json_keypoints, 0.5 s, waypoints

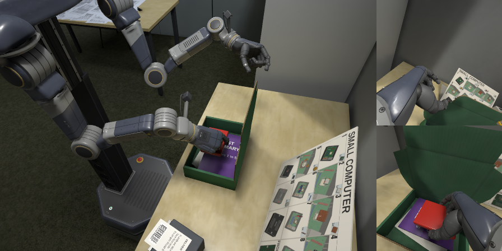R 526 -30 119, -1 48 -88, 100 1 -1, 47, tips 15 5 125, 15 89 126, 6 45 63, -10 43 55, -22 42 50. L 618 188 293, 38 -85 -37, -91 -41 0, 29, tips 15 -16 124, 15 -77 125, 6 -43 74, -10 -40 66, -22 -40 60. Base. Camera 688 -553 786, -30 62 -73, 93 35 -9
{"right": {"points": [527.4, -87.3, 224.4, 492.7, -29.8, 119.5, 559.9, -29.3, 119.1], "thumb": [14.8, 4.7, 125.0], "index": [15.2, 88.9, 125.6], "middle": [6.4, 44.8, 63.2], "ring": [-10.4, 43.4, 55.4], "little": [-22.1, 42.0, 50.4]}, "left": {"points": [572.1, 289.2, 337.3, 595.6, 177.5, 292.9, 640.3, 197.7, 292.9], "thumb": [14.8, -16.3, 124.2], "index": [14.8, -77.3, 125.3], "middle": [6.2, -43.4, 74.0], "ring": [-10.0, -40.2, 66.0], "little": [-21.5, -39.5, 59.5]}, "base": [0.0, 0.0, 0.000]}

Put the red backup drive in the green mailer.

{"right": {"points": [543.2, -59.8, 159.4, 516.8, -2.2, 54.3, 568.2, -1.6, 54.3], "thumb": [16.1, 24.0, 124.2], "index": [15.8, 69.1, 124.7], "middle": [6.4, 44.9, 63.2], "ring": [-10.1, 42.8, 55.6], "little": [-21.5, 41.5, 50.8]}, "left": {"points": [572.4, 289.1, 338.3, 595.9, 177.4, 293.9, 640.7, 197.6, 293.9], "thumb": [14.4, -15.7, 124.4], "index": [15.5, -77.7, 125.5], "middle": [5.4, -43.4, 74.2], "ring": [-10.0, -40.2, 65.9], "little": [-21.1, -39.7, 59.6]}, "base": [-0.1, -0.3, 0.000]}
